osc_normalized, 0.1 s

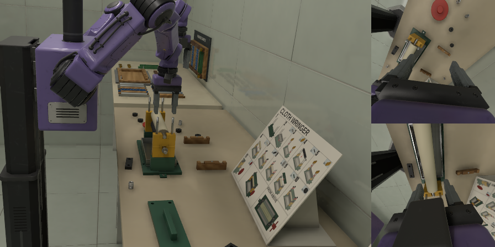R 358 6 207, 0 0 -100, 100 6 0, 53. L 424 221 325, 0 0 -100, 91 42 0, 89. Base. Camera 146 -1285 605, 21 92 -32, 98 -19 8

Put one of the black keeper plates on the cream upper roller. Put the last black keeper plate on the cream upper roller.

[0.022, -0.132, 0.047, -0.002, 0.002, 0.038, -0.19, -0.081, -0.111, 0.014, 0.002, -0.004, -0.055, -0.84, 0.000, 0.000, 0.000]
